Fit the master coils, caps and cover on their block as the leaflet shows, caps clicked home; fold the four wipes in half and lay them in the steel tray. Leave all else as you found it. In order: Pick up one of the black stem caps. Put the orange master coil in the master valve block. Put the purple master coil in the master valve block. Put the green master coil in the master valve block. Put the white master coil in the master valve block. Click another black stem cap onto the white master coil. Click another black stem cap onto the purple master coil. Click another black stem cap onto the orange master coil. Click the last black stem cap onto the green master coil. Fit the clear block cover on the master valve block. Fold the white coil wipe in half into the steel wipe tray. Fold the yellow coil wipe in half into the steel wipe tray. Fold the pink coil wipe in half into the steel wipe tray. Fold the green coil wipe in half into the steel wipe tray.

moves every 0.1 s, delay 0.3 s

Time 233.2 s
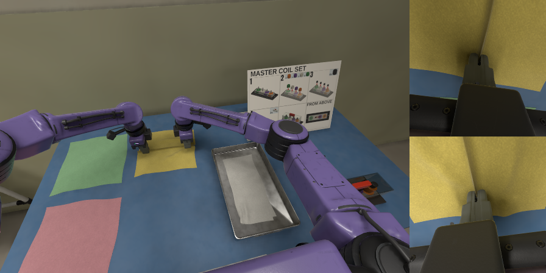C550 R487652363500600500484500599002e560589322 L442652356500600500516500401002e413559287 E488550

R500481499 L500482500
R500481500 L500482500
R500481500 L500482500
R500480500 L500482500
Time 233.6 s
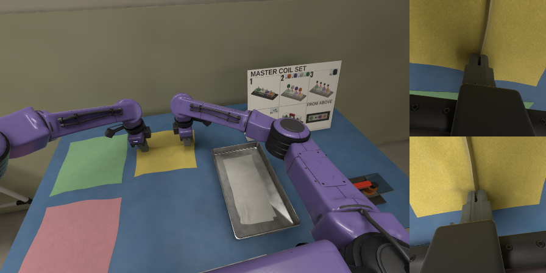C550 R487648363500600500484500599002e560588322 L442648356500600500516500401002e413557286 E488550

R501478500 L500481500
R500476500e501490501 L500478500e497493496
R500474500e499490501 L500476499
R500472500 L500474500
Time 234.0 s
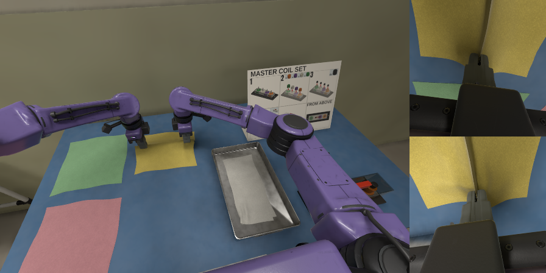C550 R487642363500600500484500599002e561585323 L442643355500600500516500401002e412554285 E488550

R500471499 L499473500
R500471499 L500473500
R501472499 L500472500
R501473497500501500500 L500474500
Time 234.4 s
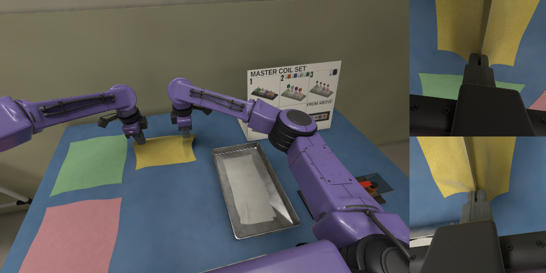C550 R487634363500600500484500599002e561581323 L442635355500600500516500401002e411551283 E488550

R502474494500502500500e504488500 L500474499499501500500
R503476486500507500500 L501475498499505500500
R504477479499511500500 L502473497500510500500
R505479474499514500500 L503474495500514500500
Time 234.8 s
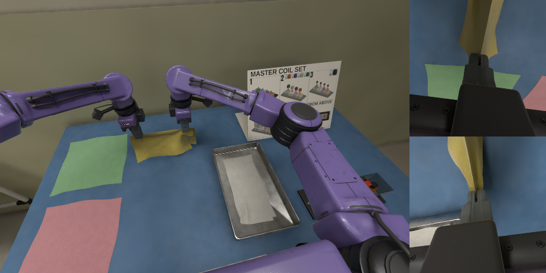C550 R487624363500600500484500599002e561575323 L442626356500600500516500401002e412547281 E488550

R505481471499515500500 L505475493500518500500e495495493
R505482470499516500500 L506477493500520500500
R504484469499517499500 L507481495500520500500
R503488468499519499500e510484497 L507486497500520500500
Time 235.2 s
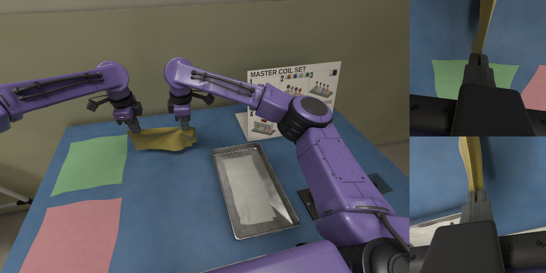C550 R488617357500600500494500600002e564571323 L443618355500600500507500400002e411543279 E488550

R502492467499520499500 L507492498500520500500
R501495467500521500500 L508496499500521500500
R499496468500521500500 L509498500500521500500
R498498468500522500500e505485496 L510498500500520500500
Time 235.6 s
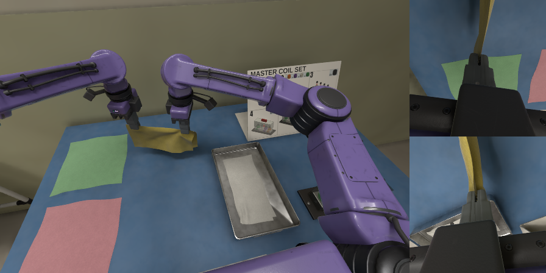C550 R489611347500600500513500599002e569564322 L445611353500600500485500401002e410542278 E488550

R498498469499521500500e502488497 L510498499500520500500
R498499474499518500500 L509498499500517500500
R498498480499513500500 L507499499500513500500
R498499488499508500500
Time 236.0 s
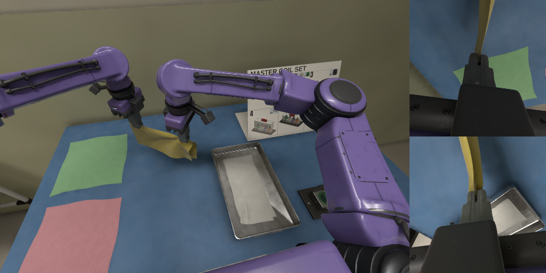C550 R489609336500600501537499593002e572559321 L448609353500600500462500408002e411543278 E488550

hold
L501500500500501500500
hold
hold
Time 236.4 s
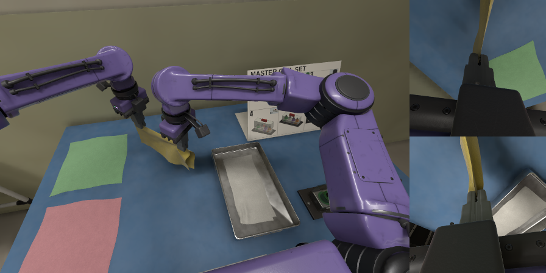C550 R489609329500600500553500585002e572556320 L450609353500600500447500415002e411544279 E488550

hold
hold
hold
hold
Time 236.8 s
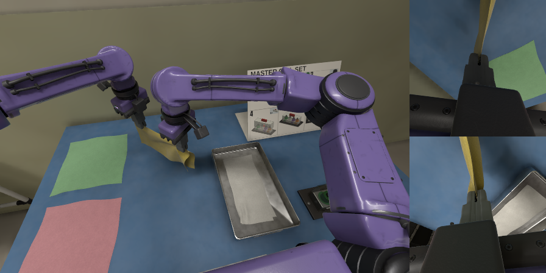C550 R489609328500600499554500584002e572556320 L451609353500600500446500416002e411544279 E488550

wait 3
B500500497
B499500489
B497500477
R502500500 B495500465
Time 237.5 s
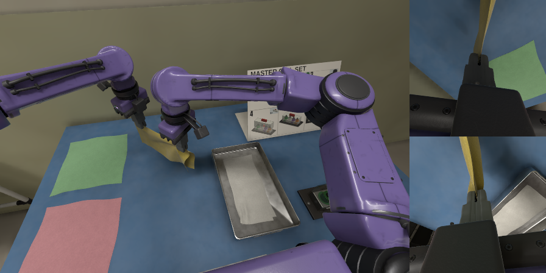C550 R489609328500600499554500584002e572556320 L451609353500600500446500416002e411544279 E488550

L502499500 B494500454
B493500444
R502500500 L502499500 B492500436
L501500500 B492501429
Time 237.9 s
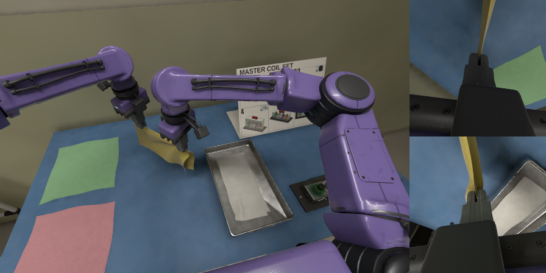C550 R489609328500600499554500584002e571556321 L451609352500600500446500416002e410544278 E488550

B491501424
L501500500 B490501420
R501499499 L501500500500501500500 B490501418
B490501418
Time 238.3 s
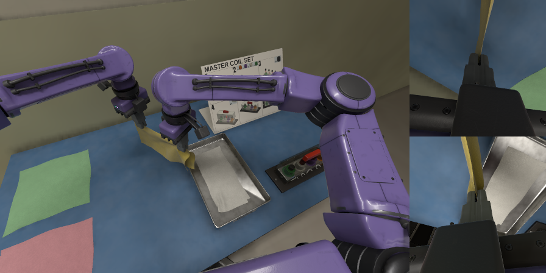C550 R489609329500600499554500584002e570556322 L451609353500600500446500416002e410544277 E488550

B490501420
B490501423
B491501427
B492501434
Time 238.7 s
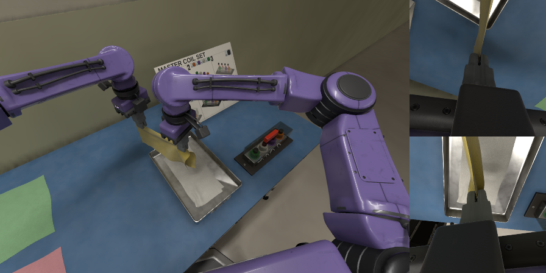C550 R489609328500600499554501584002e569556322 L451609353500600500446500416002e409544277 E488550

B493501443
B494500452
L498500499 B495500462
B497500473
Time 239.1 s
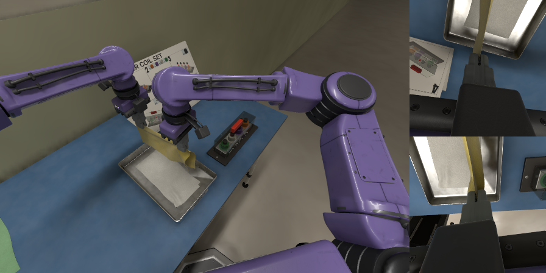C550 R489609328500600499554501584002e570556322 L451609353500600500446500416002e410544278 E488550

R498500500 L498499499 B498500485
L497500500500499500500
L497500500
hold
